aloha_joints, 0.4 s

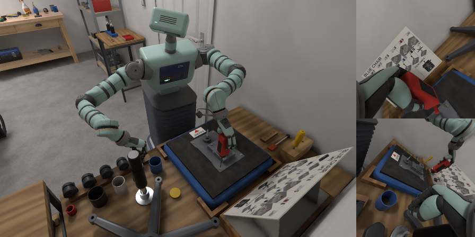R joints 48 76 -23 92 134 -87 -25, 537 -335 190, 0 0 -100, 34 94 0, 0, tips 10 36 103, 18 41 105, 3 42 105. L joints 104 26 -68 65 82 -98 103, 687 -9 253, 2 -2 -100, -98 -19 -2, 35, tips 3 -15 104, 18 -61 105, 5 -64 106. Torso joints 140. Base. Camera 1110 -380 839, -72 29 -64, 40 92 -3
[1.817, 0.446, -1.181, 1.129, 1.436, -1.718, 1.798, 0.44, 0.003, -0.015, 0.104, 0.018, -0.061, 0.105, 0.005, -0.064, 0.106, 0.832, 1.328, -0.397, 1.611, 2.330, -1.526, -0.444, 0.00, 0.010, 0.036, 0.103, 0.018, 0.041, 0.105, 0.003, 0.042, 0.105, 0.140, 0.000, 0.000, 0.000]

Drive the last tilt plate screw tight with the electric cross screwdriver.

[1.840, 0.477, -1.154, 1.140, 1.471, -1.743, 1.762, 0.24, 0.009, -0.047, 0.094, 0.018, -0.042, 0.099, 0.004, -0.051, 0.102, 0.832, 1.328, -0.398, 1.612, 2.329, -1.525, -0.443, 0.00, 0.009, 0.037, 0.102, 0.018, 0.039, 0.105, 0.003, 0.042, 0.104, 0.141, 0.000, 0.000, 0.000]
